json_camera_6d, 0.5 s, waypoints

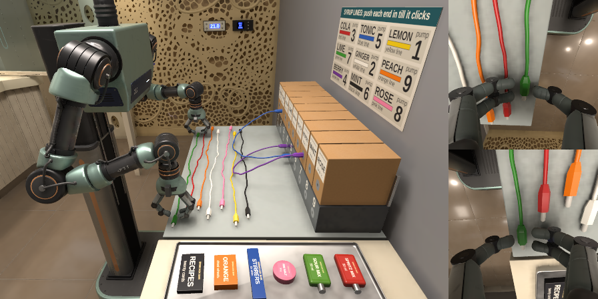R -155 209 827, 3 91 41, 100 -1 -4, 24, tips 0 -22 130, 12 20 130, -12 20 131. L -135 -84 1372, 3 83 55, -100 1 3, 25, tips 0 22 129, 12 -20 131, -12 -20 131. Base. Camera 592, -3 -88 -47
{"right": {"position": [-0.155, 0.209, 0.827], "rotation": [0.038, -0.408, 0.912, 0.999, -0.008, -0.045], "gripper": 0.024, "thumb": [0.000, -0.022, 0.130], "index": [0.012, 0.020, 0.130], "middle": [-0.012, 0.020, 0.131]}, "left": {"position": [-0.135, -0.084, 1.372], "rotation": [-0.022, 0.552, -0.833, -0.999, 0.010, 0.032], "gripper": 0.025, "thumb": [0.000, 0.022, 0.129], "index": [0.012, -0.020, 0.131], "middle": [-0.012, -0.020, 0.131]}, "base": [0.000, 0.000, 0.000]}

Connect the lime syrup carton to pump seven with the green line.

{"right": {"position": [-0.155, 0.224, 0.833], "rotation": [0.037, -0.382, 0.923, 0.999, -0.012, -0.045], "gripper": 0.025, "thumb": [0.000, -0.022, 0.130], "index": [0.012, 0.020, 0.130], "middle": [-0.012, 0.020, 0.131]}, "left": {"position": [-0.137, -0.071, 1.380], "rotation": [-0.021, 0.566, -0.824, -0.999, 0.016, 0.036], "gripper": 0.025, "thumb": [0.000, 0.022, 0.129], "index": [0.012, -0.020, 0.131], "middle": [-0.012, -0.020, 0.131]}, "base": [0.000, 0.000, 0.000]}
